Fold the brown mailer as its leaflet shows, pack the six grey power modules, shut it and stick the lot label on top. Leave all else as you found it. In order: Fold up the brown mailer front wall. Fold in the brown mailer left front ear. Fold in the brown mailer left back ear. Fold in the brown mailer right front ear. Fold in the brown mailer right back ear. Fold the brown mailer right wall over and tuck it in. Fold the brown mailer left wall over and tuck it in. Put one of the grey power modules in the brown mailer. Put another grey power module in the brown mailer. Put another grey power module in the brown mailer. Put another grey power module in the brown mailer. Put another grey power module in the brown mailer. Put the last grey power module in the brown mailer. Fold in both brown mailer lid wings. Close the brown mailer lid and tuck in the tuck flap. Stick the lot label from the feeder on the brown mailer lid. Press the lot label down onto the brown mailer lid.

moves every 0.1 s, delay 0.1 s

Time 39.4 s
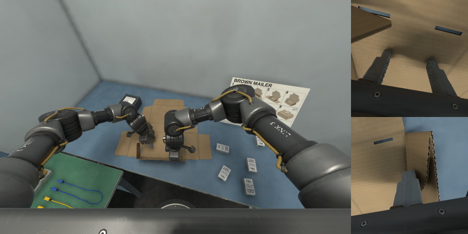C552 R498677321500600506496506400000e551579326 L465686346526597499504500600060e402594314 E500552

R510490526495500500500
R512481530495500500500
R512473526e513472508
R510467521e511466508
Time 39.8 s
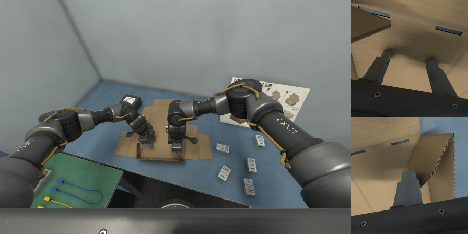C552 R502671329500600501496501400000e554575328 L465686346526597499504500600060e402595314 E500552

R510467518e510467507
R506479511e506480504
R502492506e503494501
Re500500500
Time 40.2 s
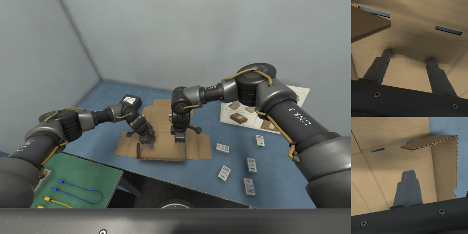C552 R505660335500600501496501400000e559563330 L465686346526597499504500600060e402595314 E500552

hold
hold
hold
hold
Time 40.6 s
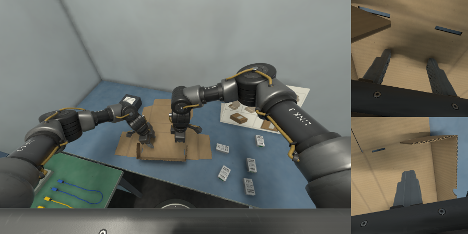C552 R505660335500600500496500400000e558564330 L465686346526597499504500600060e402595314 E500552

R517501514499486500500
R534501527499471500500
R545500535500463500500
R545502534500462500500
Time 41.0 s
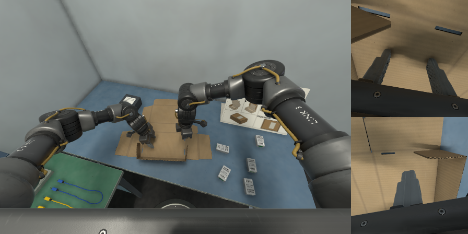C552 R516660342500600500527500404000e567560331 L465686346526597499504500600060e402595314 E500552

R540506534499462500500
R536512534499460499500e511494500
R529521532499460499500e499499500
R524528530499462498500e491512500
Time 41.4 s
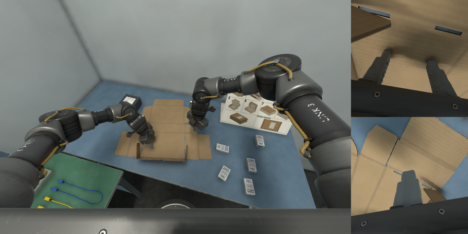C552 R530664355501600499573499431000e572557331 L465686346526597499504500600060e402595314 E500552

R519533529499463497500e487526498
R516535528499464497500e484533496
R516536528499464497500e481537494
R515535526499466497500e478537492
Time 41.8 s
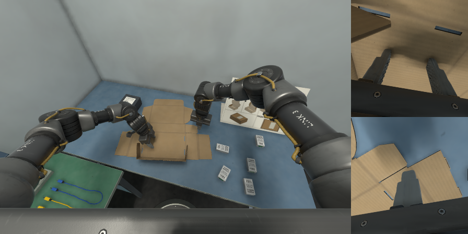C552 R538677366505600499597495475000e565569330 L465686346526597499504500600060e402595314 E500552

R509523517499477498500e484526493
R503510508e493510497
hold
hold
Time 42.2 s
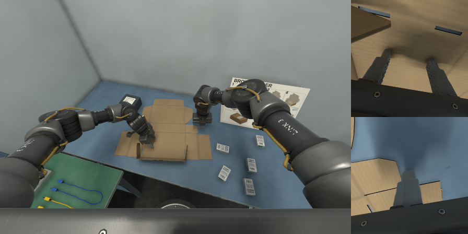C552 R541682370507600499600493496000e561576328 L465686346526597499504500600060e402594314 E500552

hold
hold
R499502502
R499503501
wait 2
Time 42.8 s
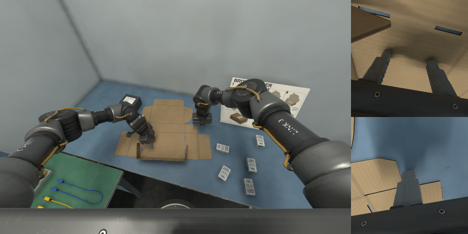C552 R540682370507600500600493495000e561576328 L465686346526597499504500600060e402595314 E500552

hold
R499507503
R499512503
R498515502
R499513503e493515494
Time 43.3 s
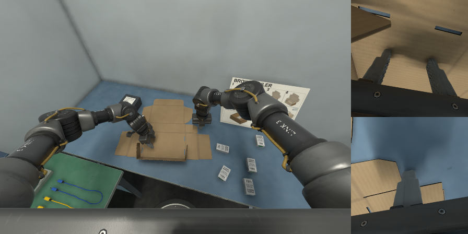C552 R540684370507600500600493495000e559578327 L465686346526597499504500600060e402595314 E500552

R498510502
hold
R497503502
R494503502
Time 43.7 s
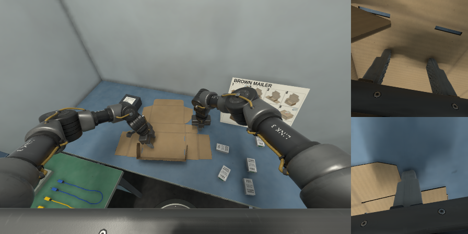C552 R540687370507600500600493495000e557582326 L465686346526597499504500600060e402595315 E500552

R492503503
R491503502e494506497
Re497506497
R495502502
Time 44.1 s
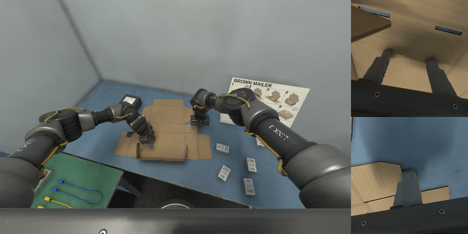C552 R538687370508600500600492495000e555583325 L465686346526597499504500600060e402595315 E500552

R495501502
R495499502
R494496502
R494494502
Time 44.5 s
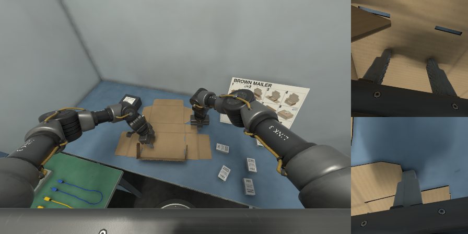C552 R538687370508600500600492495000e555583325 L465686346525597499504500600060e402595314 E500552

R494495502
hold
hold
hold
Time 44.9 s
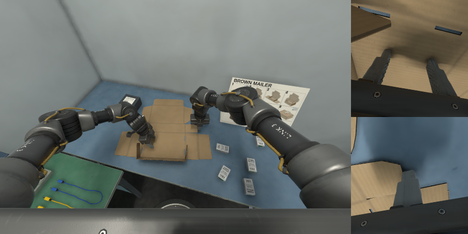C552 R538685370508600500600492495000e556581326 L465686346525597499504500600060e402595314 E500552

R493494502500499502500
R491485502500499504500
R486478502500500508500
R480475502500500514500
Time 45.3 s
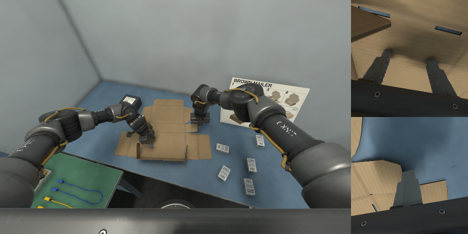C552 R536680370505600500600495495000e561577328 L465686346526597499504500600060e402595314 E500552

R471475502500500521500
R461477503500499527500
R452485503500499529500
R447495504500499527500
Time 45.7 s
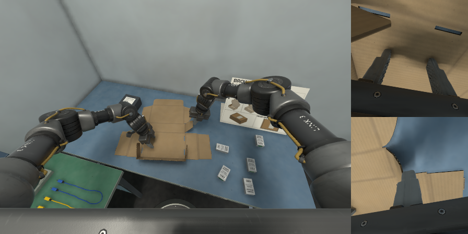C552 R526670371478597502597522496000e573573329 L464686346525597499504500600060e402595315 E500552

R448509504500500519500
R451520503500500510500
R456525503
R465529503500500502500
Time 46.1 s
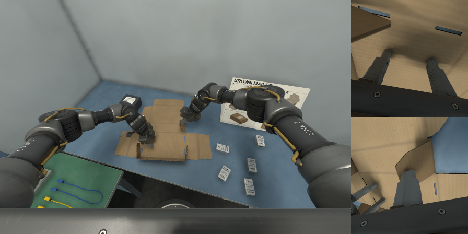C552 R505674371457590502590543496000e568581326 L465686346526597499505500600060e402595314 E500552

R478531503500500503500 L500513500
R489529503501500503500
R495520502501500502500 L500513499
R498509502
